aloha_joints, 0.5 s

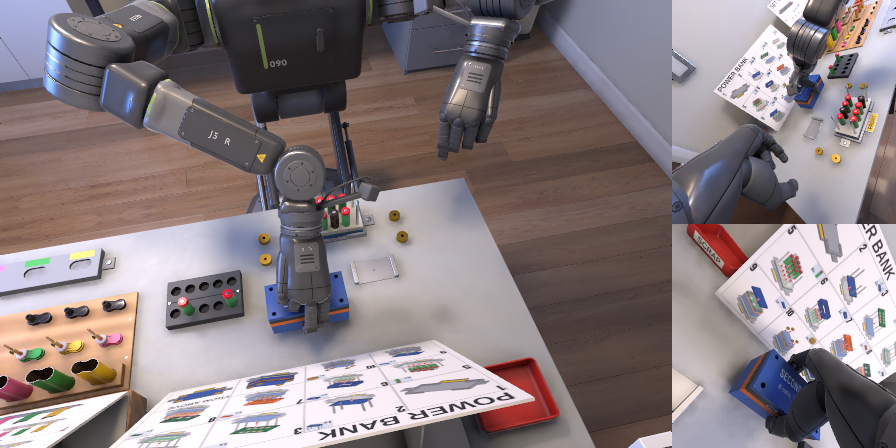R joints 123 14 -122 89 72 -64 78, 607 -63 48, 0 -21 -98, 100 2 0, 52, tips 15 10 124, 24 78 125, 7 78 125, -10 43 56, -22 42 51. L joints 131 66 -97 123 96 -67 28, 444 202 187, 0 0 -100, -84 55 0, 15, tips 15 -26 124, 15 -68 125, 7 -43 74, -10 -40 66, -21 -39 60. Torso joints 173. Base. Camera 899 -52 669, -57 8 -82, 19 98 -3
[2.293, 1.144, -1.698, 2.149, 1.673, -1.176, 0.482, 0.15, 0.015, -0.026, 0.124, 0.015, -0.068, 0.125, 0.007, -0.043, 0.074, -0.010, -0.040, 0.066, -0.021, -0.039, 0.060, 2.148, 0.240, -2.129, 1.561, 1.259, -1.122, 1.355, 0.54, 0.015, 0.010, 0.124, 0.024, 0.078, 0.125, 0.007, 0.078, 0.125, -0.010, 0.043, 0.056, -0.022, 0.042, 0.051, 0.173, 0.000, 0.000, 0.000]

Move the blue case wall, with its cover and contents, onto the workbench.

[2.293, 1.144, -1.699, 2.149, 1.673, -1.176, 0.482, 0.15, 0.016, -0.025, 0.124, 0.015, -0.067, 0.125, 0.006, -0.043, 0.074, -0.010, -0.040, 0.066, -0.021, -0.039, 0.060, 2.117, 0.238, -2.138, 1.565, 1.219, -1.111, 1.386, 0.39, 0.017, 0.041, 0.118, 0.022, 0.061, 0.122, 0.005, 0.062, 0.121, -0.011, 0.044, 0.055, -0.022, 0.042, 0.050, 0.173, 0.000, 0.000, 0.000]
